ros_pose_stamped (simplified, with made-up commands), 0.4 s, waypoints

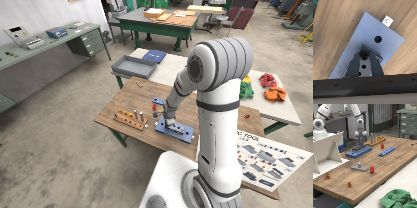R 344 261 82, -1 -1 -100, 77 63 -1, 21. Base. Camera -8 182 766, 56 26 -78, 42 -91 0
pose: {position: {x: 0.3442, y: 0.2606, z: 0.0823}, orientation: {x: -0.428, y: -0.904, z: 0.004, w: 0.002}}
gripper: {position: 0.0214}
base: {forward: 0.0000, left: 0.0000, turn_left: 0.000}

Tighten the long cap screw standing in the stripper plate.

pose: {position: {x: 0.3441, y: 0.2609, z: 0.0829}, orientation: {x: 0.042, y: -0.999, z: 0.004, w: 0.002}}
base: {forward: 0.0001, left: 0.0000, turn_left: 0.000}
